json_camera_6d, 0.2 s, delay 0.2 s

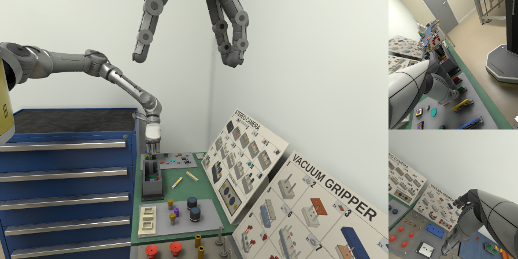R -11 -101 326, -4 95 32, 98 -2 19, 104, tips 9 -10 133, 25 112 135, 7 113 135, -11 113 131. L -196 122 1094, -3 95 32, -19 -32 93, 0, tips 17 -43 134, 18 -57 135, 7 -47 75, -11 -43 67. Base. Camera 509, 4 -95 -32
{"right": {"position": [-0.011, -0.101, 0.326], "rotation": [-0.186, -0.325, 0.927, 0.982, -0.021, 0.189], "gripper": 0.104, "thumb": [0.009, -0.010, 0.133], "index": [0.025, 0.112, 0.135], "middle": [0.007, 0.113, 0.135], "ring": [-0.011, 0.113, 0.131]}, "left": {"position": [-0.196, 0.122, 1.094], "rotation": [-0.981, 0.032, -0.189, -0.189, -0.324, 0.927], "gripper": 0.000, "thumb": [0.017, -0.043, 0.134], "index": [0.018, -0.057, 0.135], "middle": [0.007, -0.047, 0.075], "ring": [-0.011, -0.043, 0.067]}, "base": [0.000, 0.000, 0.000]}

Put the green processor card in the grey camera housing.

{"right": {"position": [-0.011, -0.101, 0.326], "rotation": [-0.186, -0.324, 0.928, 0.982, -0.022, 0.189], "gripper": 0.104, "thumb": [0.009, -0.010, 0.133], "index": [0.025, 0.112, 0.135], "middle": [0.007, 0.113, 0.135], "ring": [-0.011, 0.113, 0.131]}, "left": {"position": [-0.195, 0.103, 1.087], "rotation": [-0.982, 0.032, -0.189, -0.189, -0.324, 0.927], "gripper": 0.000, "thumb": [0.017, -0.048, 0.132], "index": [0.019, -0.052, 0.133], "middle": [0.007, -0.047, 0.071], "ring": [-0.011, -0.044, 0.063]}, "base": [0.000, 0.000, 0.000]}
